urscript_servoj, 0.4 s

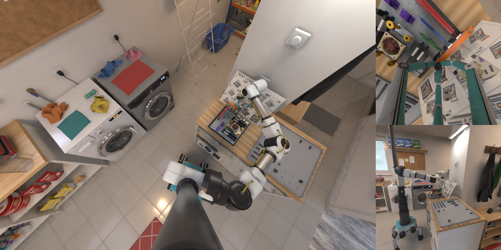R joints 74 33 -70 82 75 -99 53, 674 -209 120, 0 0 -100, 99 -14 0, 15, tips 0 -15 198, 12 6 199, -12 7 199. Torso joints 424. Base. Camera 39 15 1063, 33 14 -93, 37 -93 0
servoj([1.2967, 0.5812, -1.2208, 1.4334, 1.3006, -1.7198, 0.9327])
rq_move(233)
set_thumb([0.000, -0.015, 0.198])
set_index([0.012, 0.006, 0.199])
set_middle([-0.012, 0.007, 0.199])
set_torso([0.424])
set_base([0.000, 0.000, 0.0000])

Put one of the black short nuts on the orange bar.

servoj([1.2474, 0.5691, -1.1385, 1.4382, 1.2503, -1.7662, 1.9353])
rq_move(254)
set_thumb([0.000, -0.003, 0.194])
set_index([-0.008, -0.004, 0.190])
set_middle([0.004, -0.008, 0.191])
